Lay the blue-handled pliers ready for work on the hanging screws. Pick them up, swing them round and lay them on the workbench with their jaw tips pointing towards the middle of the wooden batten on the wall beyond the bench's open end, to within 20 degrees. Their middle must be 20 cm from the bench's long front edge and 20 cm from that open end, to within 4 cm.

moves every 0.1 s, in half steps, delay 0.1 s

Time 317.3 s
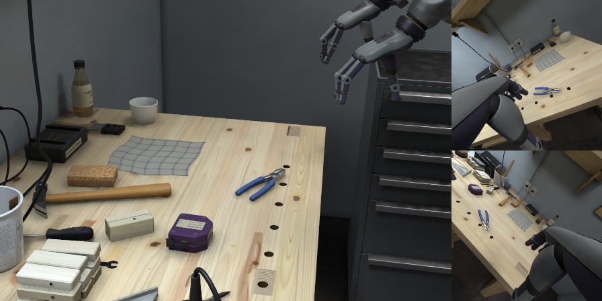C524 R586598633500600500400500495106t516488636i528615637m505616638r482616634 L581597557499600500600501504105t517512636i528385637m505384638r482384634

hold
Lm500501500
Lm500519500r501510502
Lm500542495r504541499
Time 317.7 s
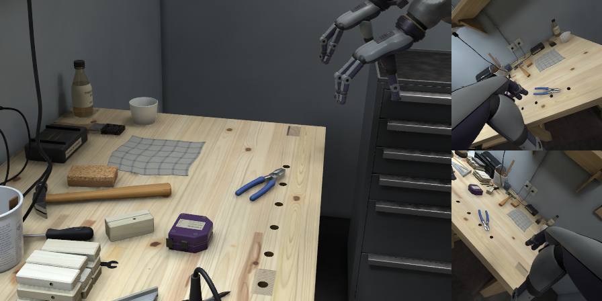C524 R586598633500600500400500495106t516488636i528615637m505616638r482616634 L581597557499600500600501505105t517512636i528385637m505390638r483386634

Lm500564476r506569479
Li500501500m500558461r505567459
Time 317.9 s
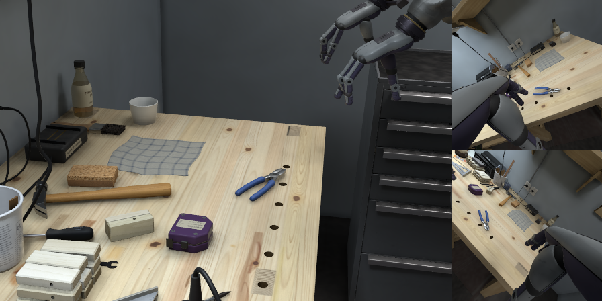C524 R586598633500600500400500495106t516488636i528615637m505616638r482616634 L581597557499600500600501505095t517512636i528385637m505416636r485412635

hold
Lr501514480
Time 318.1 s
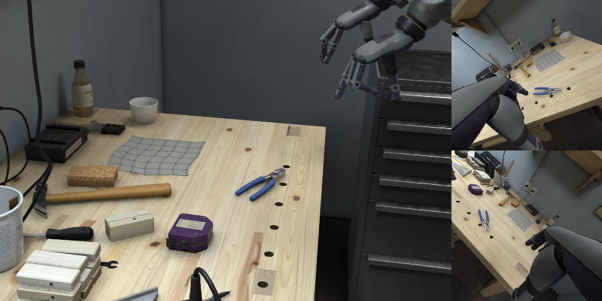C524 R586598633500600500400500495106t516488636i528615637m505616638r482616634 L581597557499600500600501505072t517512636i528386637m506461604r489464601

Lr500505490
Li500501500r500503492
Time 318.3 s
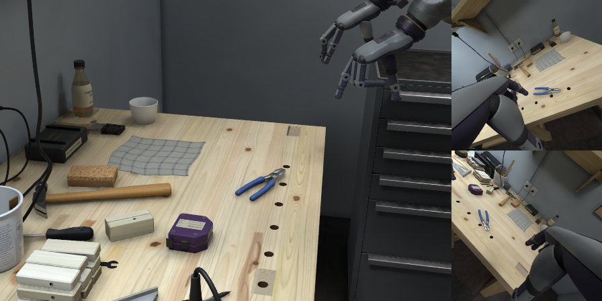C524 R586598633500600500400500495106t516488636i528615637m505616638r482616634 L581597557499600500600501505071t517512636i528386637m505463599r489467596

L491508502500502500500t500494501i499509501
L476518505500504497500t500489501i499514501
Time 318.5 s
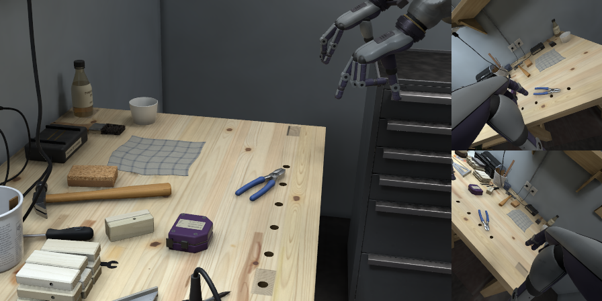C524 R586598633500600500400500495106t516488636i528615637m506616638r482616634 L581597557499600500600501504068t517511636i528389638m506463599r489469589

L458532510500508494500t500487501i499514501
L444544512500510494500t500488500i499512500
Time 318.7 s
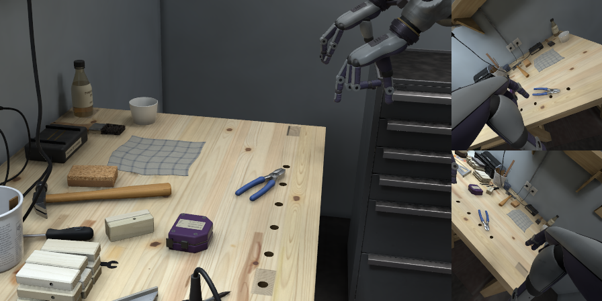C524 R586598633500600500400500495106t516488636i528615637m506616638r482616634 L578599557501600500600499502057t517504637i527397638m505463599r489469589

L433552511502514496500t500489500i499509500
L427558513502516496500t500496500i500503500
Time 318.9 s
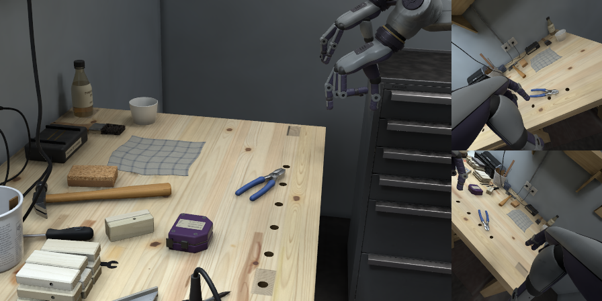C524 R586598633500600500400500495106t516488636i528615637m505616638r482616634 L571605559503600500600497498046t517496637i527405639m505463599r489469589

L425560514503516497500t500495500i500502500
L425564514503516500500i500503500m500500499r500500499
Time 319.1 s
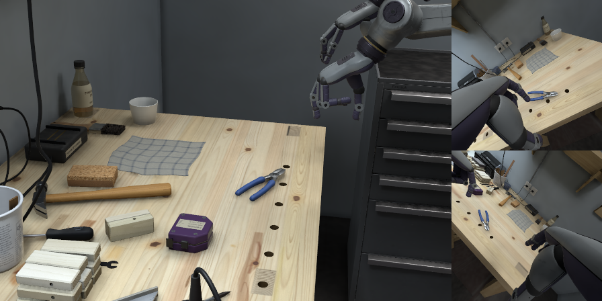C524 R586598633500600500400500495106t516488636i528615637m505616638r482616634 L563611560505600501600495491041t517493637i526407639m506463599r489469589

L427564513503518503500t500487500i499513499m500502496r500501496
L427564513504518505500t499500500i500500499m500501500r500501500
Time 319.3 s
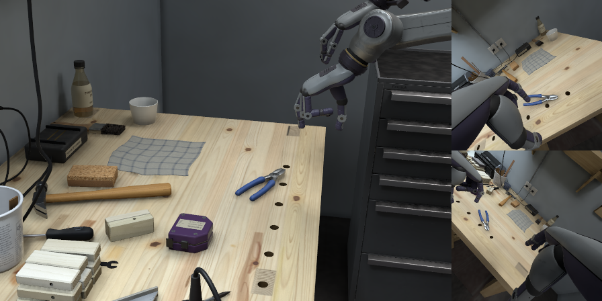C524 R586598633500600500400500495106t516488636i528615637m506616638r482616634 L555618562506600501599495485037t517490637i526409638m505463598r489469588

L427566513504520505500t500502500i500497500m500500501r500500501
L430566513502520506500
